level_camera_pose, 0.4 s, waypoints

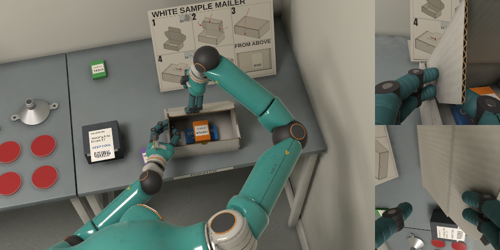R -76 1406 942, -25 96 15, 16 19 -97, 60, tips 0 -39 145, 12 37 147, -12 38 147. L -151 1557 931, 19 23 96, 98 -11 -16, 0, tips 0 8 146, 12 -6 146, -12 -7 145. Base. Camera 1659, -5 86 51, 100 6 0
R481851486475596515516519403060t500500500i500500500m500500500 L462889483519523596598489484000t500500500i500500500m500500500 B500500500

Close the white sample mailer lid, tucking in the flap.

R482860479474595515514519403061t500499500i500503500m500501500 L462889483519524595598488483000t500478487i500513494m500513494
